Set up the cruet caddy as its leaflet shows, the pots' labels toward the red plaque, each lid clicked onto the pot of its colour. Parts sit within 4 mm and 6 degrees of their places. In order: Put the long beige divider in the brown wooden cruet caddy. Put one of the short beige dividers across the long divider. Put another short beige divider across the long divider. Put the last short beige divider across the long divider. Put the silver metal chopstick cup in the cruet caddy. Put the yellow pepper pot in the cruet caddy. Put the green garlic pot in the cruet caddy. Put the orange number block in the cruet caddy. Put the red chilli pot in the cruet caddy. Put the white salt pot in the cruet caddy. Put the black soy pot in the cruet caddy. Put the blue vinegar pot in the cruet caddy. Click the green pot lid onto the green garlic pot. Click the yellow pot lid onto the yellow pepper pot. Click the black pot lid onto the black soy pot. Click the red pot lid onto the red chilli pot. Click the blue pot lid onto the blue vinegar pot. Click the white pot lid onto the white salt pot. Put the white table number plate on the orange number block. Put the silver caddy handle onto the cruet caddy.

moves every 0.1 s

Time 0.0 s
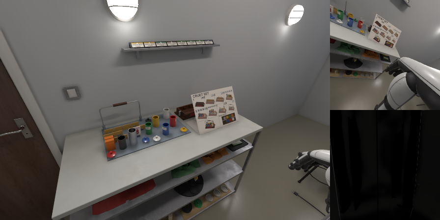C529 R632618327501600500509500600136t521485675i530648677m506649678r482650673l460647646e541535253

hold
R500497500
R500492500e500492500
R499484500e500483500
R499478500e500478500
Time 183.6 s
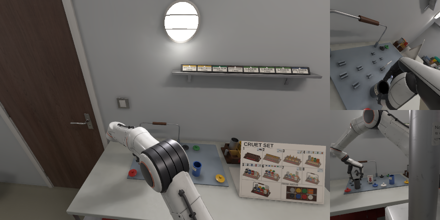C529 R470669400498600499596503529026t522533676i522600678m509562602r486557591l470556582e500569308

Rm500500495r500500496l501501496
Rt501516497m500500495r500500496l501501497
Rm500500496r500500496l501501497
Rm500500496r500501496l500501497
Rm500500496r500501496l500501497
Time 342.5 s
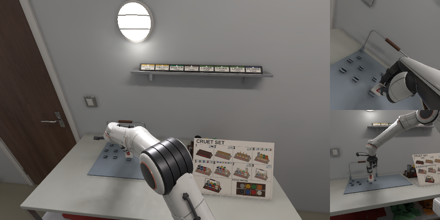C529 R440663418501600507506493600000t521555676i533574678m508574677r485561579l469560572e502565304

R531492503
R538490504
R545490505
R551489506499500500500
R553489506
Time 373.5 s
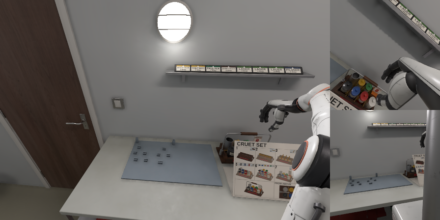C529 R642608409504599515505485599050t521531677i533602678m509602678r486557594l470555585e574550289

R500499497
hold
hold
hold
hold
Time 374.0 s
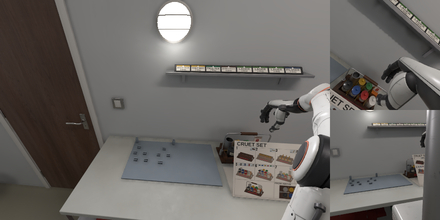C529 R642608408504599515505485599050t521531677i533602678m509602678r486557594l470555585e574550289

hold
hold
hold
hold
hold
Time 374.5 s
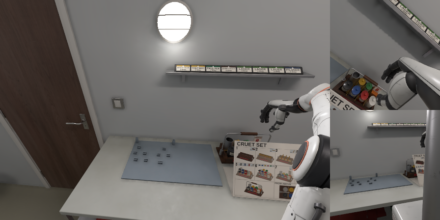C529 R642608408504599515505485599050t521531677i533602678m509602678r486557594l470555585e574550289

done
